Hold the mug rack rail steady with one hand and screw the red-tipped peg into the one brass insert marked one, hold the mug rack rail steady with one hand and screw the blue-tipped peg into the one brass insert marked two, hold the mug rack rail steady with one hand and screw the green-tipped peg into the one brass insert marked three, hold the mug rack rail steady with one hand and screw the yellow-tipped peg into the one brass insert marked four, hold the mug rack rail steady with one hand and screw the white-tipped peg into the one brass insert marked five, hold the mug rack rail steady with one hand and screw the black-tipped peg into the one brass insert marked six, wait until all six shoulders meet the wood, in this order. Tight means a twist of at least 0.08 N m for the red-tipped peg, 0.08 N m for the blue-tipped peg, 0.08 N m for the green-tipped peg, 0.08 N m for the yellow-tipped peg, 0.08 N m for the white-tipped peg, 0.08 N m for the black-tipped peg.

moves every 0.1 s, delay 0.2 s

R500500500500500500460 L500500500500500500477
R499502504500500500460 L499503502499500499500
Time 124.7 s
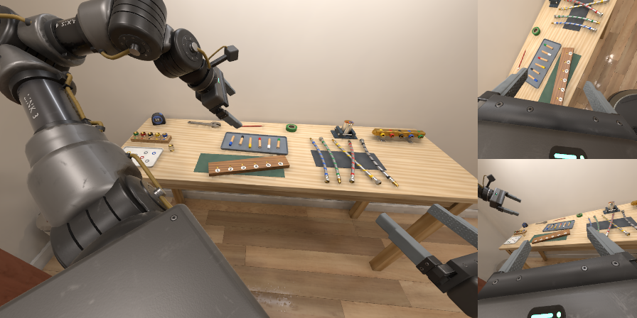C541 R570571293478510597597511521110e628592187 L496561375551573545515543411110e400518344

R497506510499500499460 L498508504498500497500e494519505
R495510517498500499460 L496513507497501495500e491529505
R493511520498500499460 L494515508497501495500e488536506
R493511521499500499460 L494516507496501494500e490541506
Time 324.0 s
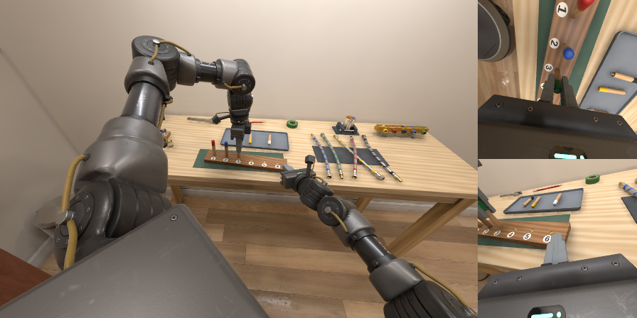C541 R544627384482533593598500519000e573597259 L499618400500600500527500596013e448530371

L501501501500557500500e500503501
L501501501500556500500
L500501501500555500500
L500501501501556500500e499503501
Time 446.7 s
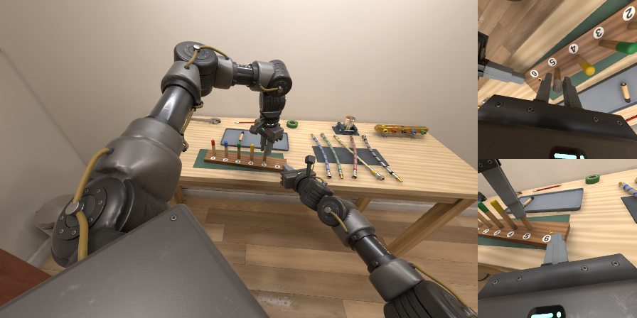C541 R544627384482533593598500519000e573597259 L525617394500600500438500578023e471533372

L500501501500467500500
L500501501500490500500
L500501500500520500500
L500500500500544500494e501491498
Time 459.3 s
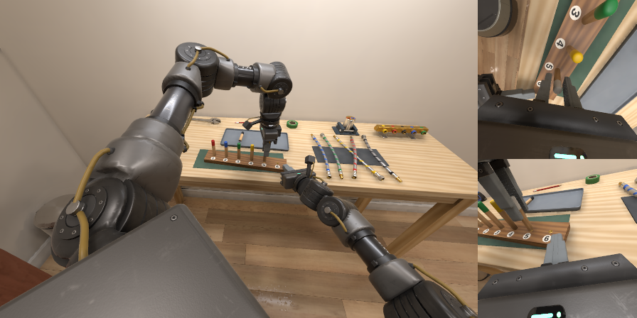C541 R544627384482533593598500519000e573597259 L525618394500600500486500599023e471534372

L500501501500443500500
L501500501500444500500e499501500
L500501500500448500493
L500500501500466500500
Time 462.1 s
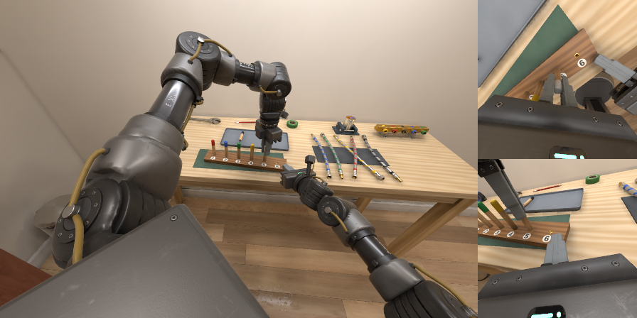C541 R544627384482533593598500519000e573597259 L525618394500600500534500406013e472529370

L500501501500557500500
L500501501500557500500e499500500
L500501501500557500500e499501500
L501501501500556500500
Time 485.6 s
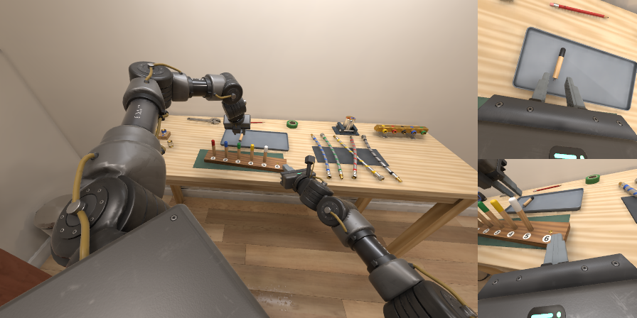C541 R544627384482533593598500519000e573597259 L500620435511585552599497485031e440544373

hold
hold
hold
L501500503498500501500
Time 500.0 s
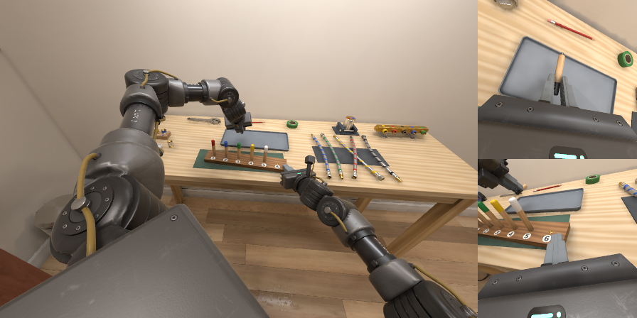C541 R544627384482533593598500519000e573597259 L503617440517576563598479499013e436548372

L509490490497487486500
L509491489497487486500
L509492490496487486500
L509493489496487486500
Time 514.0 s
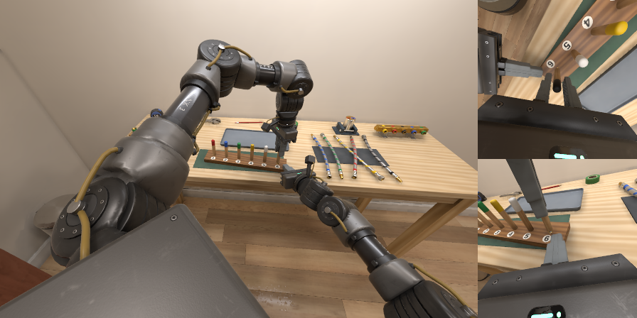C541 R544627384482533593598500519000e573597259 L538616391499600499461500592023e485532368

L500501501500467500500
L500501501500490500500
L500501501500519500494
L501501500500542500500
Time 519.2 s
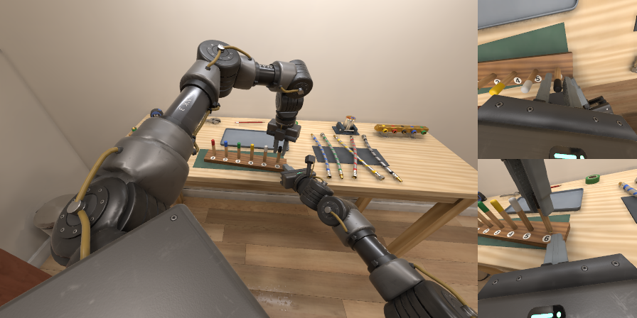C541 R544627384482533593598500519000e573597259 L538616392500600500590500457023e484533369

L500501501500444500500e500499500
L500501501500444500500e500499500
L500501501500444501500e499501500
L500501501500443501500e500501500
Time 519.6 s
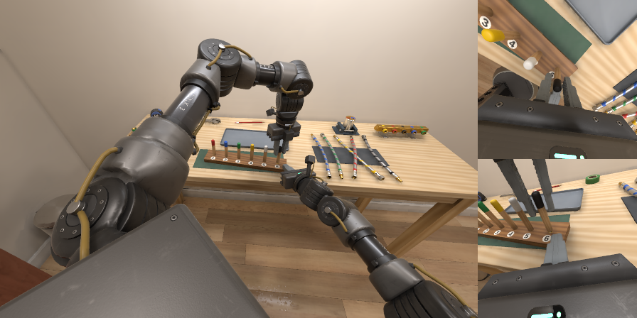C541 R544627384482533593598500519000e573597259 L539617392500600500593500538023e485532368

L501501501500444500500e500500500
L501501501500444500500e499500500
L500501500500444501500e499501500
L500501500500444501500e501498499
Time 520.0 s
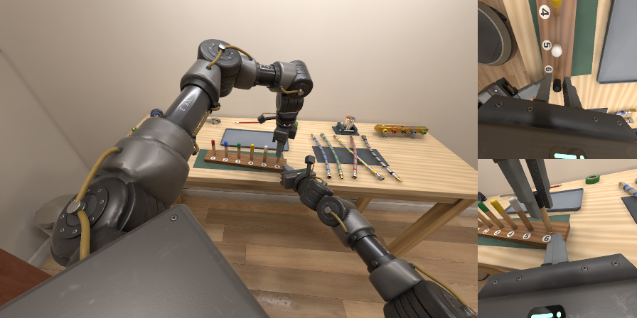C541 R544627384482533593598500519000e573597259 L539617392500600500534500594023e485532368

L500501501500444500500
L500500501500444500500e499499500
L500501501500443500500
L501501501500444500500e500503501
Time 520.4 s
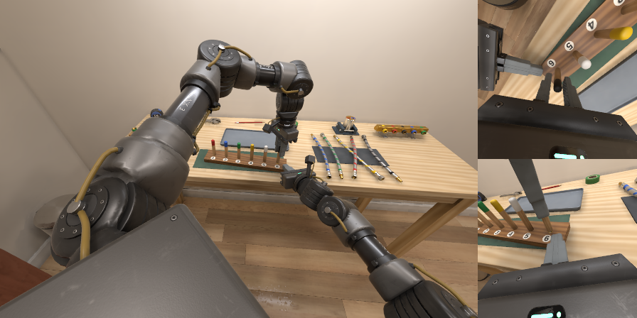C541 R544627384482533593598500519000e573597259 L538617392500600500454500589023e484532369

L500501501500448501493
L500500501500467501500
L501501501500490500500
L500501501500520500494
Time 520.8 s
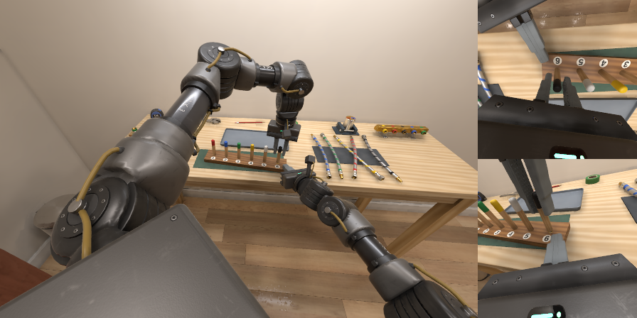C541 R544627384482533593598500519000e573597259 L538617392499600500405499532020e485534369

L500501500500544500500
L500501500500555500495e501490497
L500501500499556500500
L500501500499557500495
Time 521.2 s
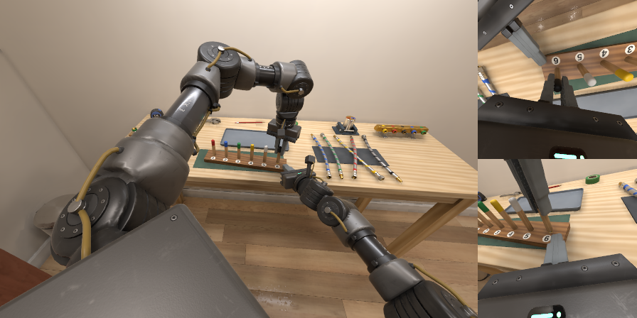C541 R544627384482533593598500519000e573597259 L539617392500600500423500564013e484533369

L500501500500557500500e503489496
L500501501499557500500e502493497
L500501501499556500500
L500501501500557500500e500500500
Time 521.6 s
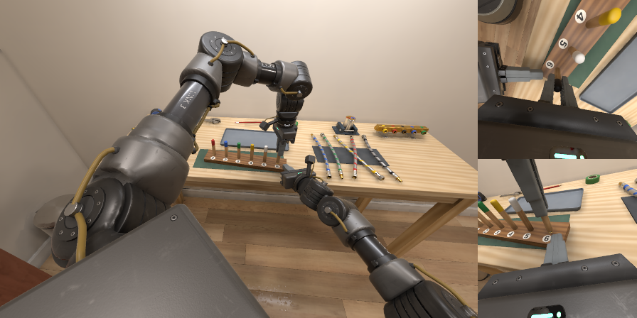C541 R544627384482533593598500519000e573597259 L539617392500600500496500600013e485529367

L500501501500557500500
L500501501499556500500e500502501
L500501501499556500500
L500501501499556500500e499500500
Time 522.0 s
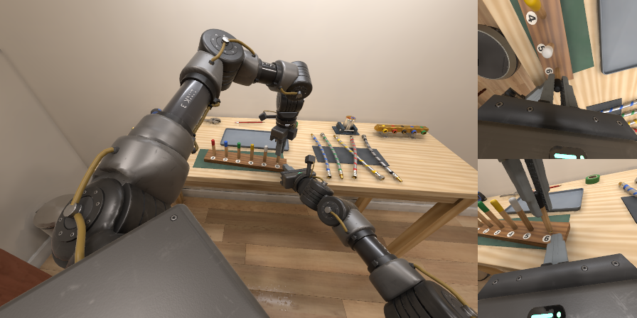C541 R544627384482533593598500519000e573597259 L539617392499600500571500570013e486528367

L500501501499557500500e500501500
L500501501499557500500
L500501501499556500500e500502501
L500501501499556500500
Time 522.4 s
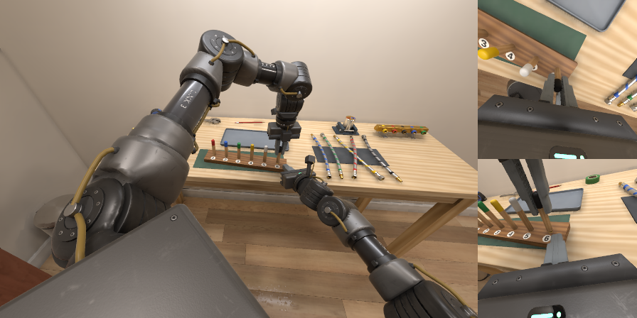C541 R544627384482533593598500519000e573597259 L539617392500600500600500494013e485528367

L500501501499557500500e500501500
L500501501499556500500
L500501501499556500500e501501500
L501501501499556500500e500503501
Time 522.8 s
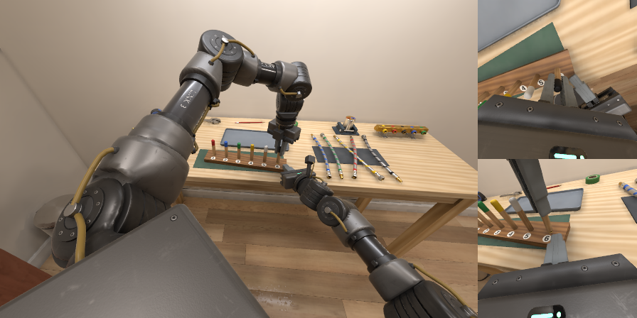C541 R544627384482533593598500519000e573597259 L539617392500600500570500429013e485528367

L500501501499556500500
L500501500500556500500e500502501
L501501500500556500500
L501501501499557500500e501501500
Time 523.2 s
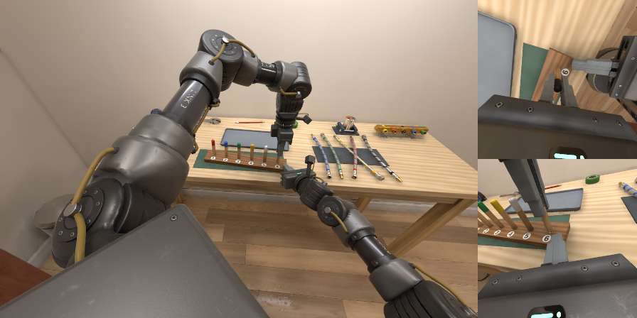C541 R544627384482533593598500519000e573597259 L539617392500600500485500401013e485528367

L501501500499557500500
L500501500499556500500
L500501500499553500500
L500501500499534500500
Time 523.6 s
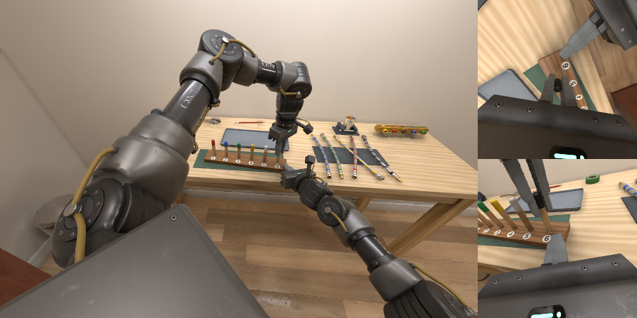C541 R544627384482533593598500519000e573597259 L539617392500600500423500436013e486528367

hold
hold
hold
L500501500499499500515
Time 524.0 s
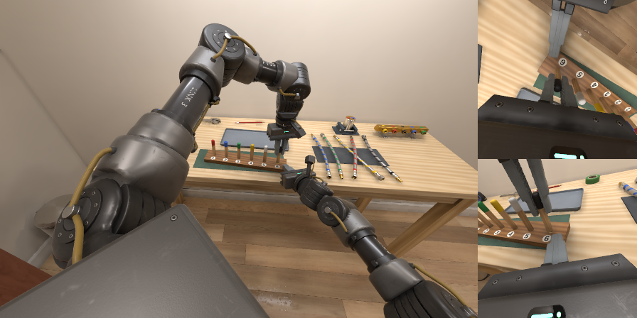C541 R544627384482533593598500519000e573597259 L539617392500600500402500482013e486525366

L500501500499495500510
L500501500500476501500
L501501500500456501500
L501501501500446500500
L500501502500444500500
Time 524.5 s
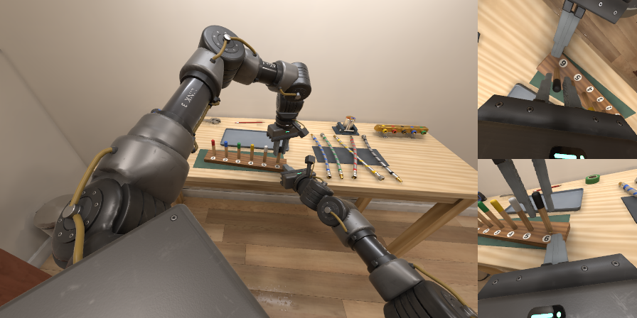C541 R544627384482533593598500519000e573597259 L539617391499600500409499459023e486526366

L500501501500444500500
L501501501500444500500
L501501501500444500500
L500501501500444500500e500502501
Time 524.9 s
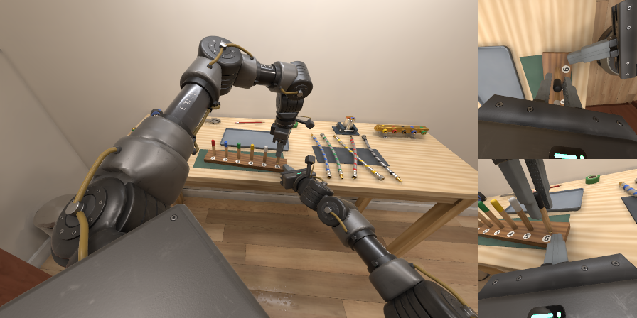C541 R544627384482533593598500519000e573597259 L539617391500600500468500405023e485531368

L500501501500444501500
L501500500500445501500e501498499
L501501500500444500500e500499500
L501500501501444500500e499499500
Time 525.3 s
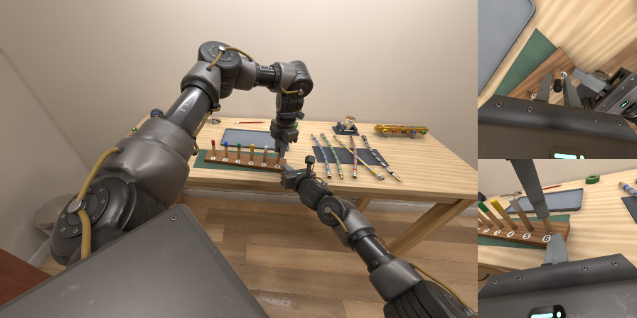C541 R544627384482533593598500519000e573597259 L539617392499600499549500413023e485533369

L499501501500444501500e500501500
L500501501500444501500e500498499
L501501501500443500500e500497499
L501501501501443500500
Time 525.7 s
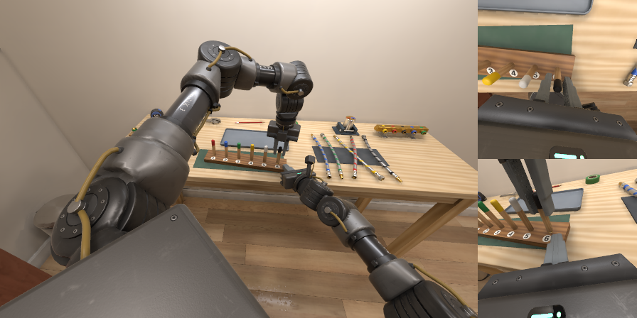C541 R544627384482533593598500519000e573597259 L538617392499600499597500476023e485533369

L500501500500443501500e500501500
L500501501500443501500e501498499
L501501501500444500500e500499500
L500501500500444500500e499502501
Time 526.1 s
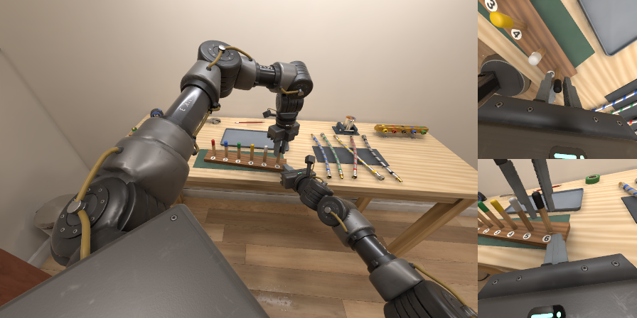C541 R544627384482533593598500519000e573597259 L539617392499600500583501556023e485533369

L500501500500444500500e500499500
L500501501500444501500
L500501501500444501500e500501500
L500501501500444500500e500499500
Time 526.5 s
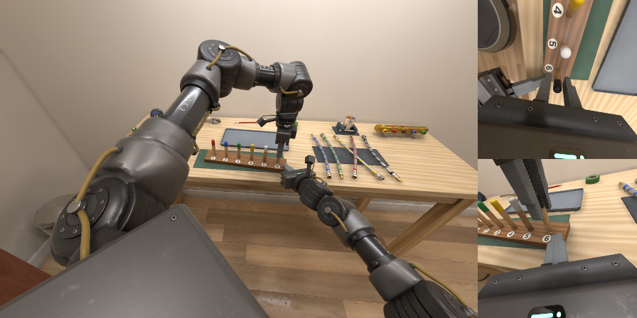C541 R544627384482533593598500519000e573597259 L539617392500600500514500599023e485533369

L501500501500443500500e500497499
L500501501500444500500e500500500
L500501501500444500500
L500501500500447500493
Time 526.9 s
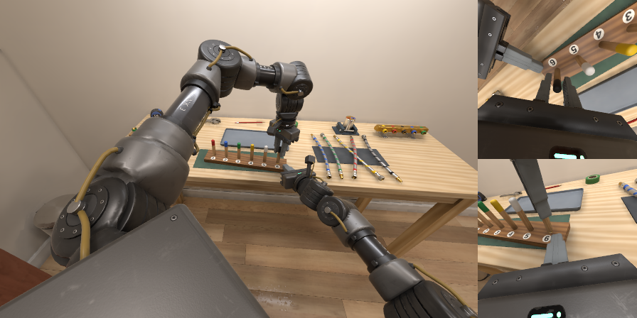C541 R544627384482533593598500519000e573597259 L539617392500600499437500577023e485532369

L500501501500466500500
L501501501500491500500
L501501501500521500494e503494498
L501501500500544500500
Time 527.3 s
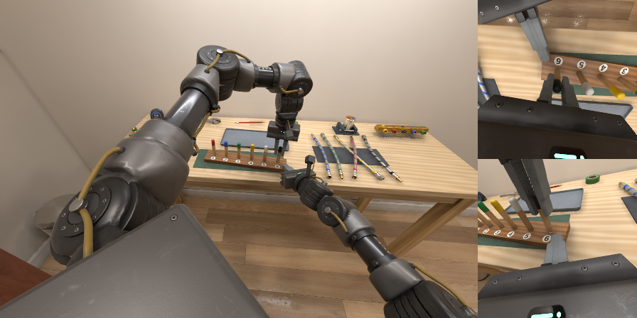C541 R544627384482533593598500519000e573597259 L538617392500600500404500529016e484535369

L500501500500554500495
L500501501499556500500
L500501501499557500495e504489496
L500501500500556500500
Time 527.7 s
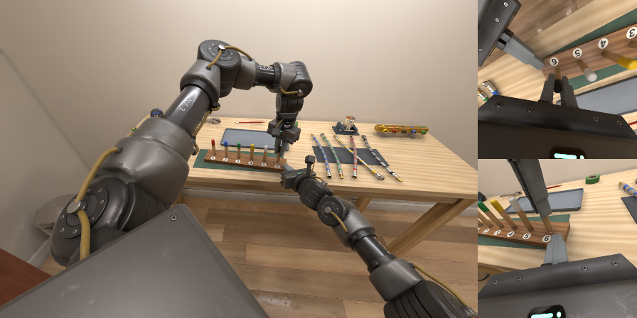C541 R544627384482533593598500519000e573597259 L539617392500600500438500579013e484532369

L500501501500556500500e501494498
L500501501499556500500
L500501501499556500500e500501500
L500501501500557500500
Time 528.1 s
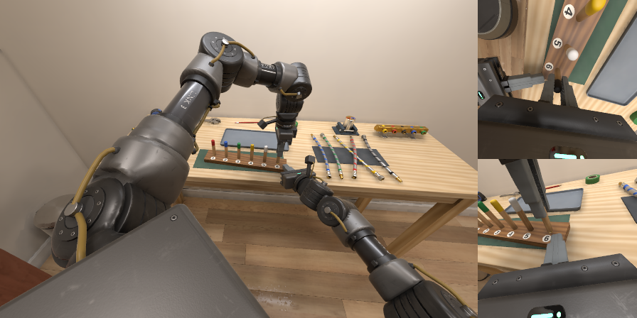C541 R544627384482533593598500519000e573597259 L539618392500600500517501599013e485529367

L500501501499557500500e499501500
L500501501499557500500e499503501
L500501501499557500500
L500501501499557500500e500500500
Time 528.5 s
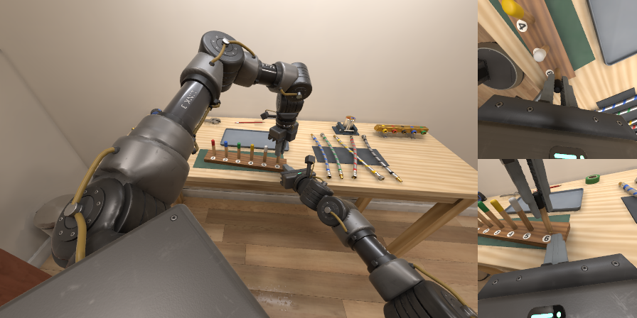C541 R544627384482533593598500519000e573597259 L539617392499600500578501563013e486528367

L500501500499556500500
L500501501499556500500e500501500
L500501501499556500500
L500501501499557500500e501501500
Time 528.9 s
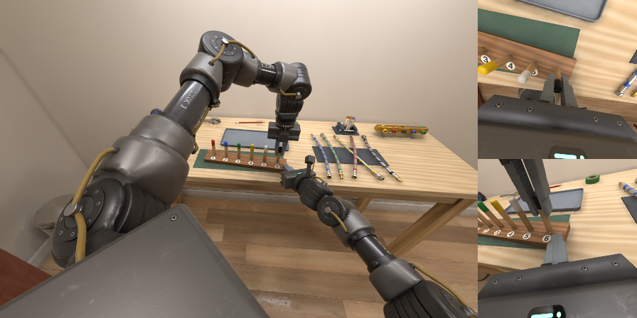C541 R544627384482533593598500519000e573597259 L539617392500600500597500474013e485528367

L500501501499557500500
L500501501499557500500e502500500
L500501500499556500500e501503501
L500501501499556500500
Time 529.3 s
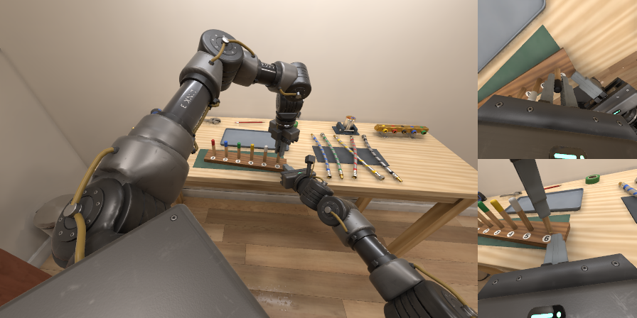C541 R544627384482533593598500519000e573597259 L539617392500600500545500411013e485528367

L500501501499556500500e501500500
L500501500500556500500e501502501
L500501500499556500500e499503501
L500501501499556500500
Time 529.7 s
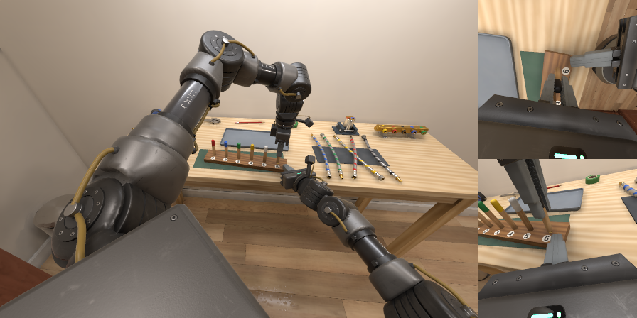C541 R544627384482533593598500519000e573597259 L539618392500600500474500403013e485528367

L500501500499557500500
L500501500500553500500
L500501500499533500500
L500500501499513501500
